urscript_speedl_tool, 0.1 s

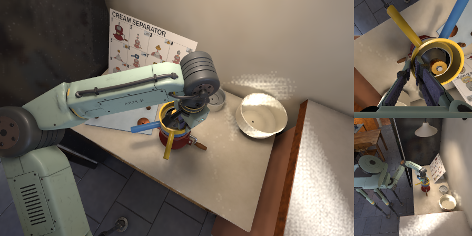R 52 485 208, 0 100 0, -59 0 81, 9. Base. Camera 690, 4 90 44, 100 -4 0

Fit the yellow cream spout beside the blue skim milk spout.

speedl(in_tool([-0.001, 0.001, 0.005, 0.05, 0.00, 0.00]), a=5)
rq_move(213)
set_base([0.000, 0.000, 0.00])
